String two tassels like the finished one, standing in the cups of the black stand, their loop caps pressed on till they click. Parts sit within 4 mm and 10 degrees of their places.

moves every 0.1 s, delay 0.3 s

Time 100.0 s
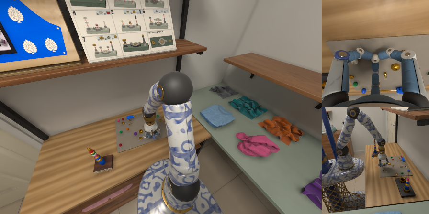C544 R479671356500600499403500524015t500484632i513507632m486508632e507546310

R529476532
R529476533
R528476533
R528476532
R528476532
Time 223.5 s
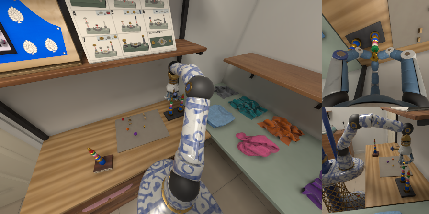C544 R515636409500600500411500545016t500482632i514506631m488506631e529560330

R499504500t500506495i498497499m500498500
R499507500t500505496i499498500m500499500
R500510500t500504498i499499500
R500512500t500501500i499499499m501499499
R500511499t500499501i500500499
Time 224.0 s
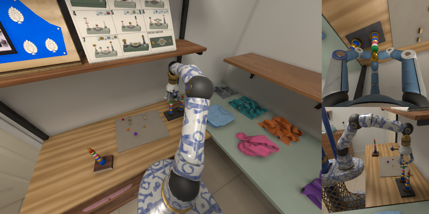C544 R515638409500600500411500545018t500482631i515507632m485507633e529560330

R500507500t500498500m500500499
Rt500498500i501501499m499501499
Rt500497500i502501500m498501500
Rt500495500i505503500m495503500
Rt500497500m495504500
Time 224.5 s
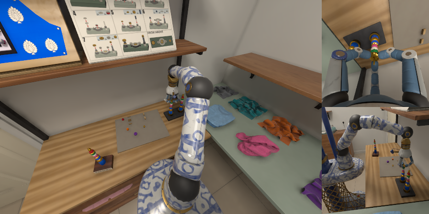C544 R515642409500600500411500545020t500480632i515507631m485507632e530561331

Ri503503501
R499499499i502502501m498502501
R497494498t500501501m499501501
R493488496t500502501i500501501m501500501
R480489489m501500500
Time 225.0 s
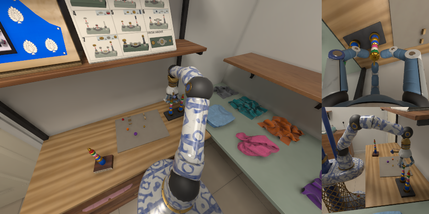C544 R515642408499600500411500545030t500476632i520511632m480511632e530561331

R466495482500501500500t500501500
R456504484500502500500
R452511490500502500500
R450516495500503500500
R450517496499503501500
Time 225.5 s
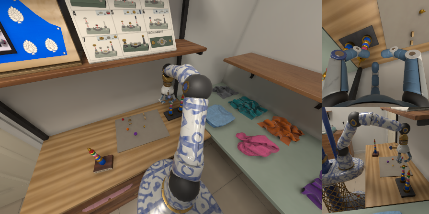C544 R501639402500600500411500546029t500478633i520512633m480511633e524557327

R451518496500503501500
R451518496500503500500e480512512
R451517496500503500500
R451517497500503501500
R451518496500503501500
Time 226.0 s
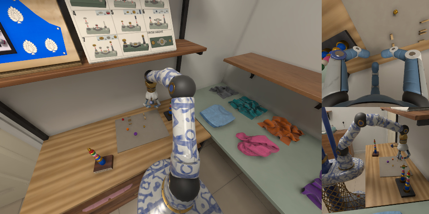C544 R470650400500600499414501552029t500478633i520512633m480511633e512562333

R451518496500503501500
R451518496501503500500
R451518496501503500500
R451517496501503501500
R451518496500503501500
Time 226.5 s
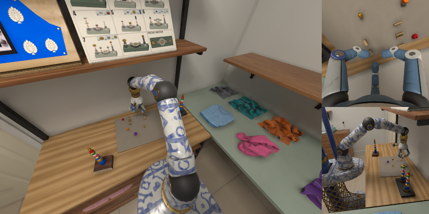C544 R443660397500600499418501557029t500478633i520512633m480511633e496572339

R454519496500503501500
R458520497501503501500
R468516498501502500500
R479512499501502500500
R490506499
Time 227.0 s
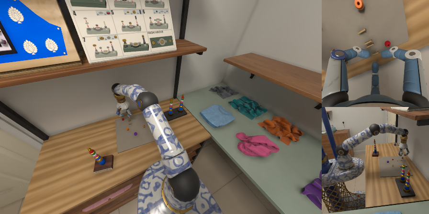C544 R420669396500600498421501561029t500478633i520512633m480511633e477588341

R497501500500500501500
hold
R500500500
hold
R501504500
